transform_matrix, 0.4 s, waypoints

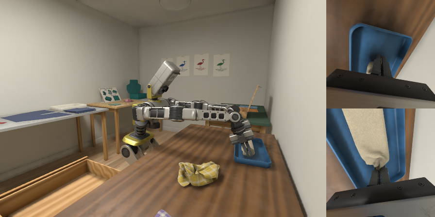R 704 -174 829, 44 0 -90, 89 6 44, 5. L 692 39 829, 45 -1 -89, 89 7 45, 4. Base. Camera 669 -1086 1203, -45 88 -17, 89 46 0
right matrix: -0.054 0.894 0.445 0.704 0.998 0.062 -0.003 -0.174 -0.030 0.444 -0.896 0.829; gripper: 0.005
left matrix: -0.058 0.892 0.448 0.692 0.997 0.071 -0.012 0.039 -0.042 0.446 -0.894 0.829; gripper: 0.004
base: 0.000 0.000 0.000

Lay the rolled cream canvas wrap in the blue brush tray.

right matrix: -0.055 0.895 0.443 0.704 0.998 0.064 -0.006 -0.174 -0.034 0.442 -0.896 0.827; gripper: 0.004
left matrix: -0.058 0.894 0.444 0.692 0.998 0.070 -0.010 0.039 -0.040 0.443 -0.896 0.827
